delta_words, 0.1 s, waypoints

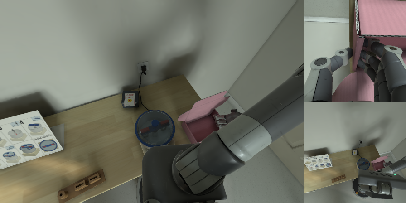R 460 839 404, -25 86 45, -92 -5 -40, 8, tips 0 -17 176, 30 14 179, 0 14 178, -30 15 178. Base. Head -4 57. Camera 901, 0 84 55, 100 0 0

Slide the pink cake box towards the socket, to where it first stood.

R left 5 away 15 close 2t500501500i500500500m500499500r500499500 B500500501 E503500
